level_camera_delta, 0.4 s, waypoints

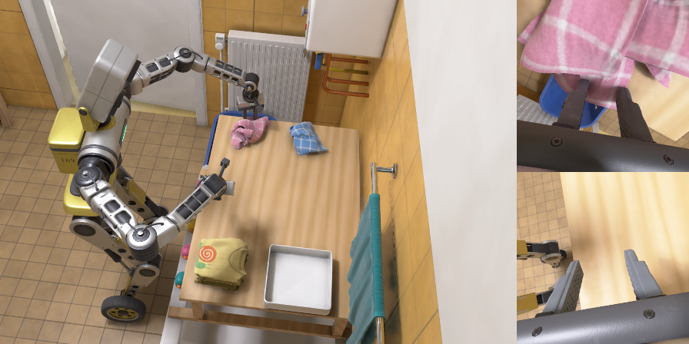R -74 1484 1109, 6 82 57, 99 0 -11, 50. L 29 1648 1622, 0 100 0, -97 0 -23, 34. Base. Camera 2484, 3 78 62, 100 -4 0

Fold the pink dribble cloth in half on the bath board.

R500500500 L500506500 B500500500
